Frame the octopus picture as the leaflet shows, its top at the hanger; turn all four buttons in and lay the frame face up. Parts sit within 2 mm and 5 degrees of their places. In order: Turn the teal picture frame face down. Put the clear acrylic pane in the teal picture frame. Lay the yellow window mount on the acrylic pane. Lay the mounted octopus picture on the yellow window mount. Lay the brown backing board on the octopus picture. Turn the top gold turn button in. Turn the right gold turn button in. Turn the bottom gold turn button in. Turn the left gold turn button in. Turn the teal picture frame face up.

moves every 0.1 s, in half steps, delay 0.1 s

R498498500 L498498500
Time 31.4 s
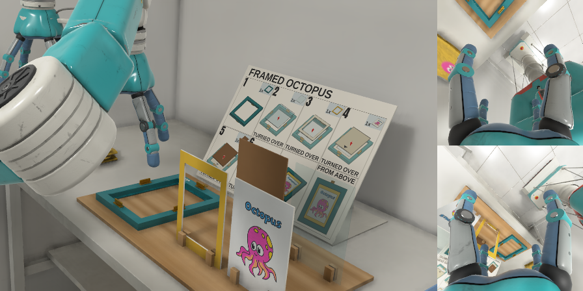C519 R473571436500600501431500573126t500427623i572500623m500572623r428500623e467545369 L423570512499600500569501427126t500573623i573500623m500427623r427500623e369529557

B505500494
B517500480
R502498500 L504498501 B532499461
R506500499 B543498447
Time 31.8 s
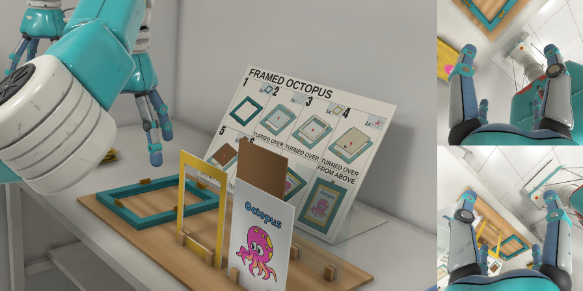C519 R477571435501600501435500576126t500427623i572500623m500572623r428500623e468545368 L431569513500600500565500424126t500573623i573500623m500427623r427500623e379529561

B547497440
B543496447
B534494468
R498498500 B520493494
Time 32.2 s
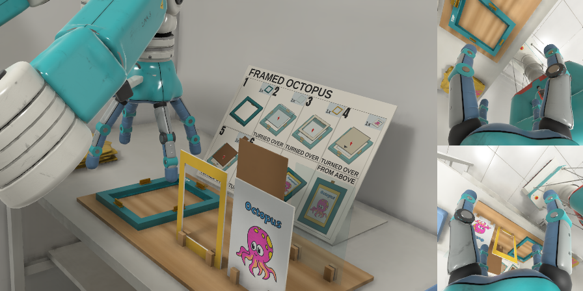C519 R484571425500600501451499587126t500427623i572500623m500572623r428500623e462545362 L454570511499600500549501413126t500573623i573500623m500427623r427500623e412529568

L496498500
R492494499
hold
hold
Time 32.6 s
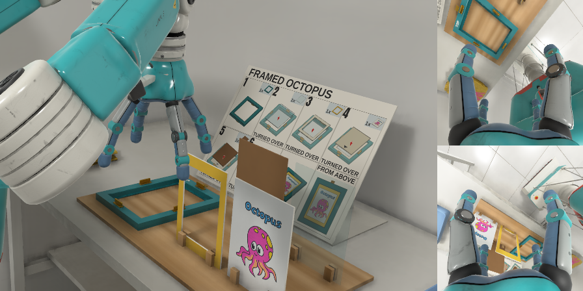C519 R487571428500600501449500586126t500427623i572500623m500572623r428500623e466545364 L454570513500600500551501414126t500573623i573500623m500427623r427500623e411529569

hold
hold
hold
hold
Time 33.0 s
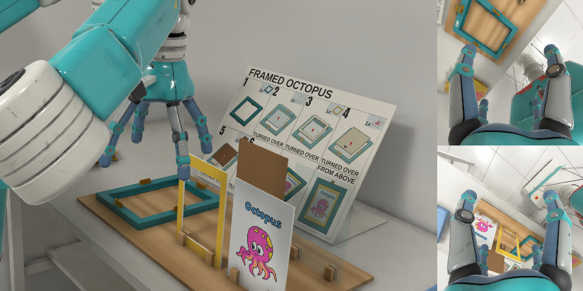C519 R487571429500600501449500586126t500427623i572500623m500572623r428500623e466545364 L454570513499600500552501414126t500573623i573500623m500427623r427500623e411529569

B500500500
hold
R502498502502500498500
R508498508504502496500
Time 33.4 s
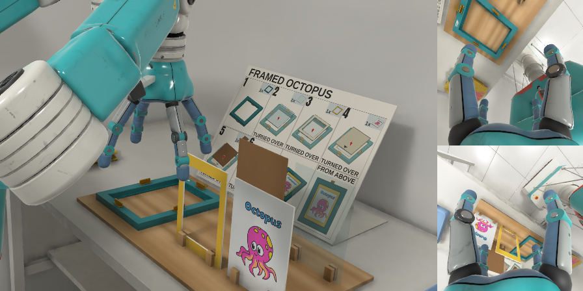C519 R487571429501600502449499586126t500427623i572500623m500572623r428500623e466545364 L454570513499600500552501414126t500573623i573500623m500427623r427500623e411529569

R515498515506502496500
R519496519510502492500
R525496525512502490500
R533496529516504487500
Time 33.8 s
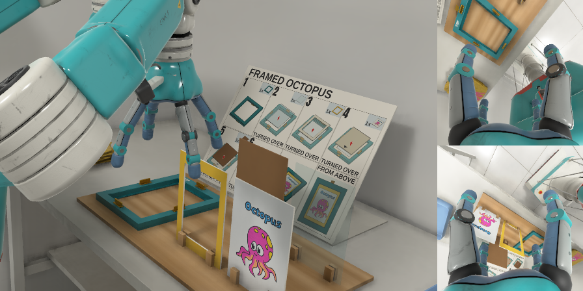C519 R492571433506600508450497587126t500427623i572500623m500572623r428500623e467544365 L454570513499600500552501414126t500573623i573500623m500427623r427500623e411529569

R539496534517504483500
R546492538519504481500
R552488544521502479500
R558486548523502477500
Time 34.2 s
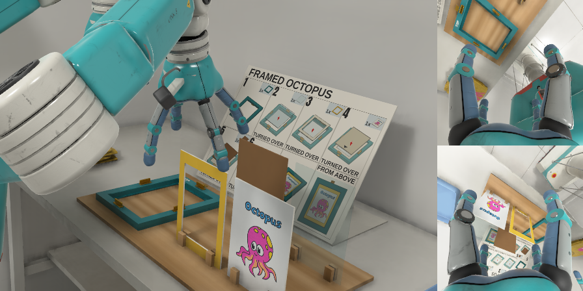C519 R502569442520596521451491587126t500427623i572500623m500572623r428500623e468543367 L454570513499600500552501414126t500573623i573500623m500427623r427500623e411529569

R562482550525500475500
R566476551525498471500
R570470553527498467500
R572466557529496465500
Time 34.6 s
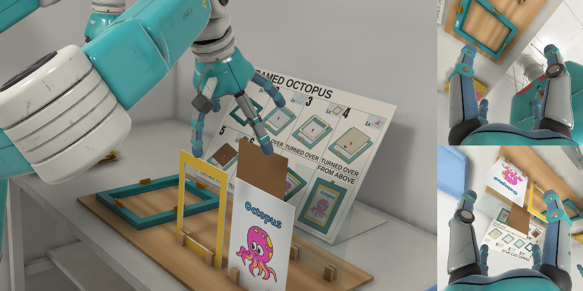C519 R518564454539584538448485584126t500427623i572500623m500572623r428500623e471542370 L454570513499600500552501414126t500573623i573500623m500427623r427500623e411529569

R572460557529494463500
R568454557531492461500
R564448560530488459500
R560444558528486457500e521508517
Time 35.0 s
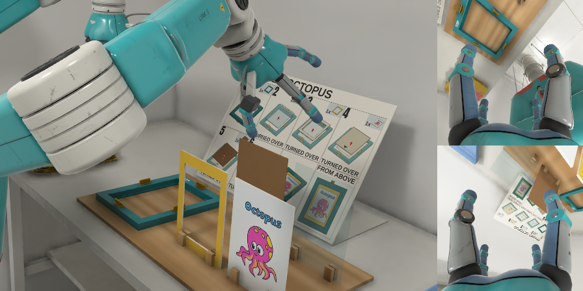C519 R534555468557559557438484577126t500427623i572500623m500572623r428500623e474541374 L454570513499600500552501414126t500573623i573500623m500427623r427500623e411529569

R552442558528484455500
R542444556526480453500
R530442557526476451500
R518444555524472451500
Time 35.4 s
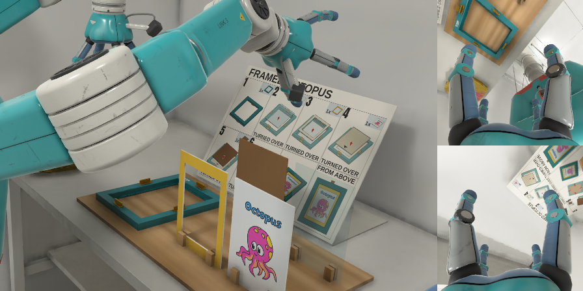C519 R545540483561520577422497562126t500427623i572500623m500572623r428500623e479543378 L454570513499600500552501414126t500573623i573500623m500427623r427500623e411529569

R506450554522470451500
R492458548522466451500
R478466545520464453500
R468476539516462453500
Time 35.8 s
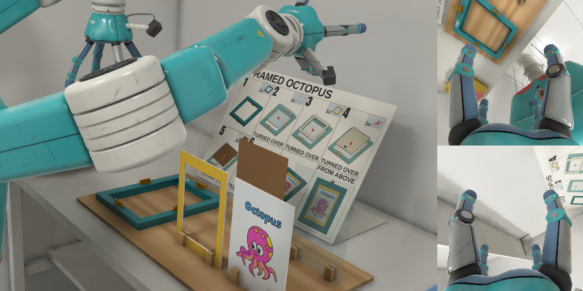C519 R543532493544492590412517545126t500427623i572500623m500572623r428500623e484547382 L454570513499600500552501414126t500573623i573500623m500427623r427500623e411529569

R459488534512458451500
R447500528510456450500
R437516522506454446500e523524521
R431530517500452444500e523524523
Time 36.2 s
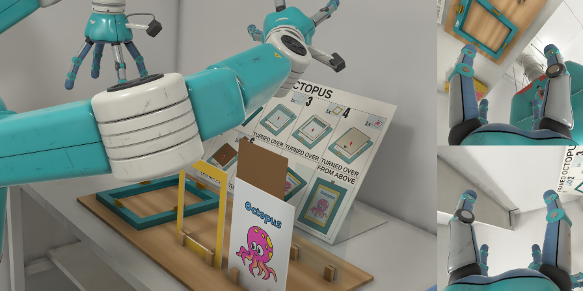C519 R531533500507476597415549518126t500427623i572500623m500572623r428500623e489551387 L454570513499600500552501414126t500573623i573500623m500427623r427500623e411529569

R426542513494452442500e519516525
R430552509484454443500e515502529
R442558506474456447500e513496532
R456556500468462451500e509486532
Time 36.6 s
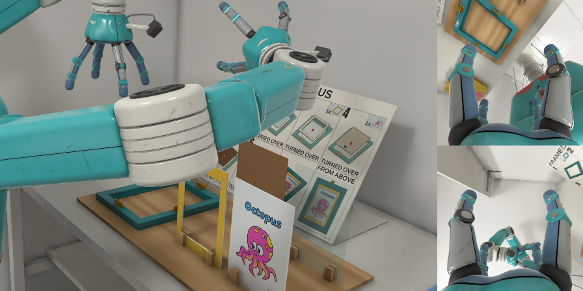C519 R515547502463499593446582480126t500427623i572500623m500572623r428500623e492552393 L454570513499600500552501414126t500573623i573500623m500427623r427500623e411529569

R472560495462468453500
R486558489456474458500
R499556480452480460500
R511554472452484462500
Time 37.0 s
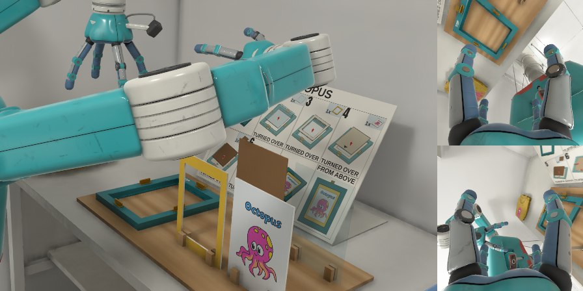C519 R513561499453542578480581445126t500427623i572500623m500572623r428500623e493547400 L454570513499600500552501414126t500573623i573500623m500427623r427500623e411529569

R521548465451490466500
R529542461449494468500
R534532455451498470500
R538522450453500472500e497482522
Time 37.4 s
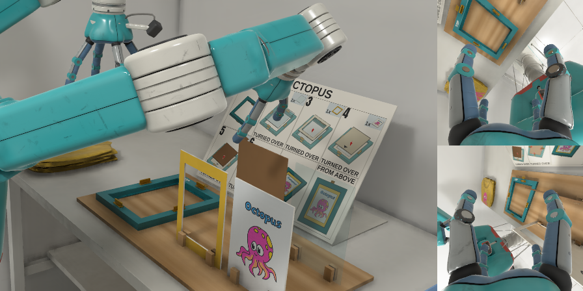C519 R519570491462573557497560420126t500427623i572500623m500572623r428500623e492541405 L454570513499600500552501414126t500573623i573500623m500427623r427500623e411529569

R540512448455504472500e497484520
R540504450457506474500
R536496451461508477500
R534490453463510479500
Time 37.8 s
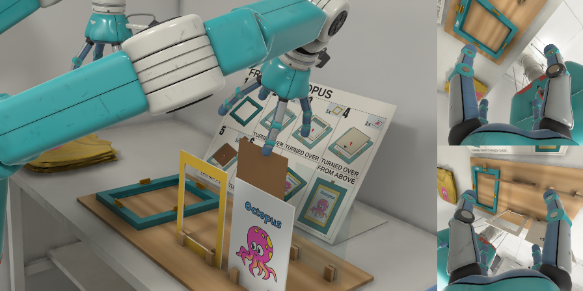C519 R528573479480593531502532405126t500427623i572500623m500572623r428500623e491537410 L454570513499600500552501414126t500573623i573500623m500427623r427500623e411529569

R530486455467512481500
R526484459471510483500
R523482463475510485500
R517482469480510489500
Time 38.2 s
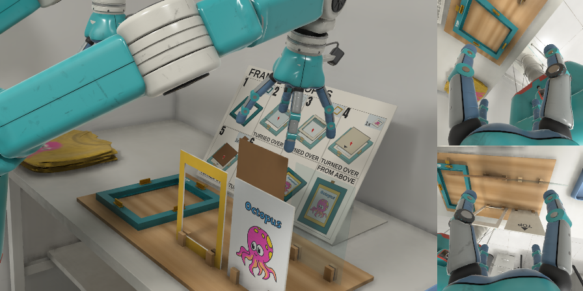C519 R535570470494599511496510401126t500427623i572500623m500572623r428500623e489533412 L454570513499600500552501414126t500573623i573500623m500427623r427500623e411529569

R513484475484508491500
R509486482488506492500e500498504
R505490486492504494500
R502494492496502496500
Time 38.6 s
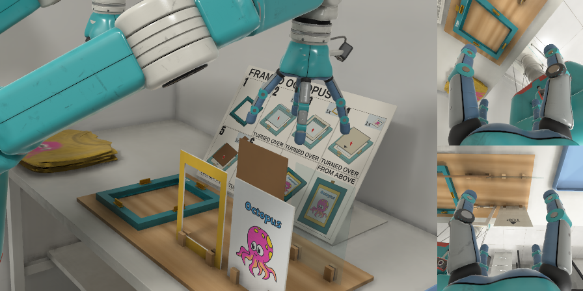C519 R537568465499600501491501400126t500427623i572500623m500572623r428500623e489532414 L454570513499600500552501414126t500573623i573500623m500427623r427500623e411529569

R500496496
hold
hold
hold
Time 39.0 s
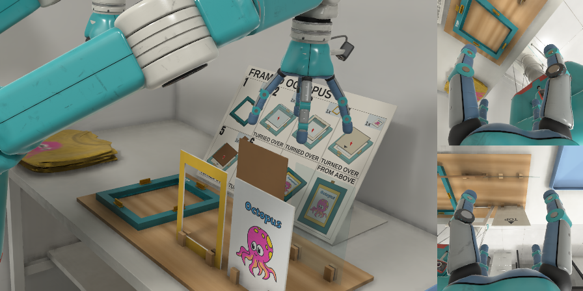C519 R538568465500600500491500400126t500427623i572500623m500572623r428500623e489532413 L454570513499600500552501414126t500573623i573500623m500427623r427500623e411529569

hold
hold
R496494498
hold
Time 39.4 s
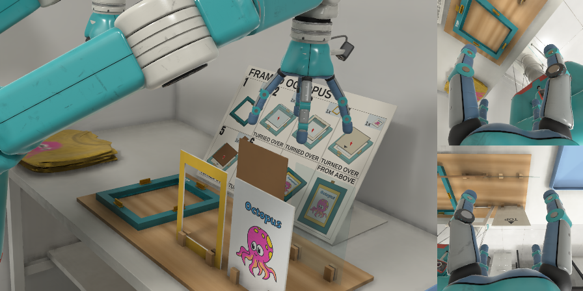C519 R537568465500600500491500400126t500427623i572500623m500572623r428500623e488532413 L454570513499600500552501414126t500573623i573500623m500427623r427500623e411529569

hold
hold
hold
Le490484496
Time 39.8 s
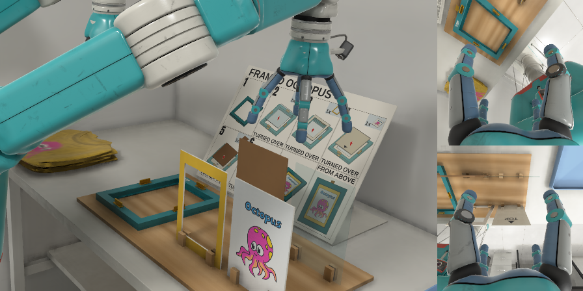C519 R537567465500600500491500400126t500427623i572500623m500572623r428500623e488532413 L454570513499600500552501414126t500573623i573500623m500427623r427500623e411529569

Le480470491
Le477466487
Le482474489
hold
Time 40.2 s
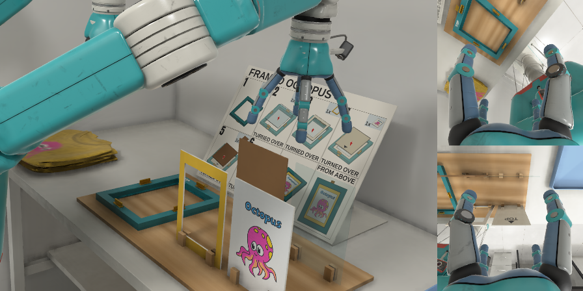C519 R537567465500600500491500400126t500427623i572500623m500572623r428500623e488532413 L454570513499600500552501414126t500573623i573500623m500427623r427500623e407523567

hold
hold
R504504506t500506500i494500500m500494500r506500500 L508518508500508500500
R512512512t500512500i488500500m500488500r512500500 L521542519500518500500
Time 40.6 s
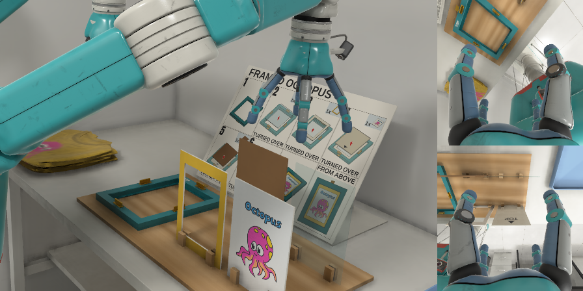C519 R538568465500600501491501400126t500428623i571500623m500571623r429500623e489532414 L455571514499600500550501413126t500573623i573500623m500427623r427500623e407523567

R519518513498500500500 L533564529500524500500
R518520511t500510499i490500499m500490499r510500499 L537576533500528500500
R519522515t500506500i489500500m500489500r511500500 L537580533500532498500
R523526519t500506500i489500500m500489500r511500500 L539580534500532498500
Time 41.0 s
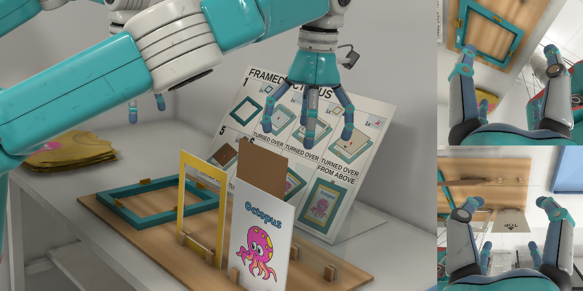C519 R542573468500600500491500400102t500442623i557500623m500557623r443500623e491535419 L463587521499600500530500405126t500573623i573500623m500427623r427500623e412534572

R527528523t500505500i488500500m500488500r512500500 L541580536500532500500e523550515
R527528521t500506500i489500500m500489500r511500500 L541580534500532500500
R523522515t500507500i488500500m500489500r511500500 L539580533500532498500
R519518513t500508500i488500500m500488500r512500500 L537578535500530498500
